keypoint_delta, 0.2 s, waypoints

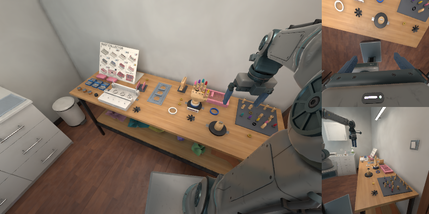R 319 379 361, 0 100 0, 99 0 -10, 110. Base. Camera 784, 0 75 66, 100 0 0

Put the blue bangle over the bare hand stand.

R500500500 B500500530
